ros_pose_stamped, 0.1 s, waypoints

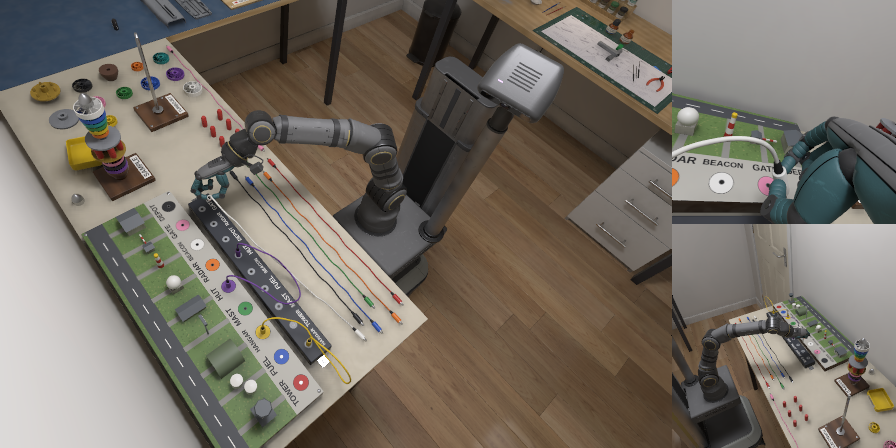R 568 -164 132, 32 26 -91, 84 -52 15, 2, tips 15 28 90, 16 49 92, 5 38 53. Base. Camera 805 411 987, -43 -33 -84, -75 65 13
pose: {position: {x: 0.5680, y: -0.1639, z: 0.1317}, orientation: {x: -0.845, y: -0.491, z: -0.208, w: 0.031}}
gripper: {position: 0.0021}
thumb: {thumb_x: 0.0146, thumb_y: 0.0285, thumb_z: 0.0902}
index: {index_x: 0.0156, index_y: 0.0487, index_z: 0.0917}
middle: {middle_x: 0.0052, middle_y: 0.0377, middle_z: 0.0530}
base: {forward: 0.0000, left: 0.0000, turn_left: 0.000}

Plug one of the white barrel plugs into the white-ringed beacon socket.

pose: {position: {x: 0.5822, y: -0.1542, z: 0.1376}, orientation: {x: -0.846, y: -0.463, z: -0.259, w: 0.061}}
gripper: {position: 0.0002}
thumb: {thumb_x: 0.0157, thumb_y: 0.0364, thumb_z: 0.0863}
index: {index_x: 0.0168, index_y: 0.0417, index_z: 0.0876}
middle: {middle_x: 0.0052, middle_y: 0.0377, middle_z: 0.0529}
base: {forward: -0.0001, left: 0.0000, turn_left: 0.000}
